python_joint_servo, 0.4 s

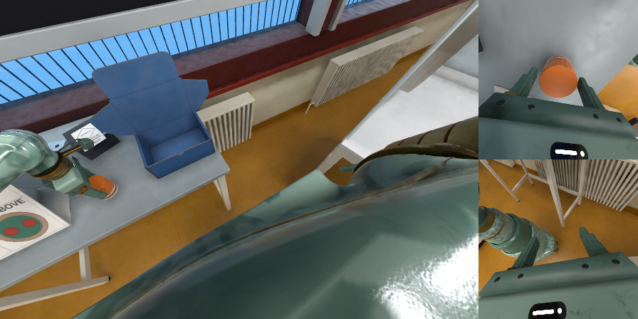R joints -67 16 55 120 133 -84 111, 105 -418 910, 53 51 -68, 70 -72 0, 78. L joints 65 46 -70 93 102 -106 0, 493 271 905, 1 0 -100, -97 -23 -1, 79. Torso joints 368. Base. Camera 112 -33 1387, 42 -25 -87, -50 -86 0
right.servo_j([-1.165, 0.286, 0.955, 2.099, 2.321, -1.466, 1.934])
right.gripper.move(0.078)
left.servo_j([1.132, 0.805, -1.229, 1.617, 1.782, -1.846, 0.003])
left.gripper.move(0.079)
torso.move(0.368)
base.move(0.000, 0.000, 0.000)

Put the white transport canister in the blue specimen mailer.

left.servo_j([1.174, 0.812, -1.290, 1.612, 1.795, -1.807, 0.826])
